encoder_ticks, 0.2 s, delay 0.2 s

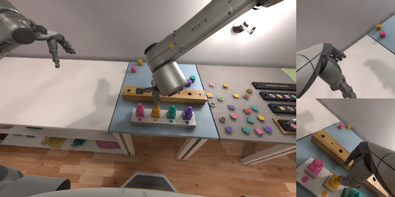R joints 122 35 -111 123 -115 57 -63, 475 -3 119, -2 1 -100, 99 13 -2, 20, tips 15 25 133, 16 76 136, 7 47 80, -11 44 71. L joints 35 78 -14 118 68 -82 41, 606 440 235, 0 0 -100, -100 0 0, 104, tips 9 10 133, 25 -112 135, 6 -113 135, -11 -113 131. Torso joints 625. Base. Camera 127 7 540, 64 5 -77, 7 -100 0
3431,2444,781,3443,740,2692,1326,20,15,25,133,16,76,136,7,47,80,-11,44,71,2442,2935,1887,3390,2819,1112,2511,104,9,10,133,25,-112,135,6,-113,135,-11,-113,131,625,0,0,2048

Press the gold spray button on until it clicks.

3427,2431,779,3449,715,2707,1350,19,15,26,135,16,76,135,7,47,80,-11,44,72,2447,2934,1885,3386,2821,1110,2508,104,9,10,133,25,-112,135,6,-113,135,-11,-113,131,623,0,0,2048
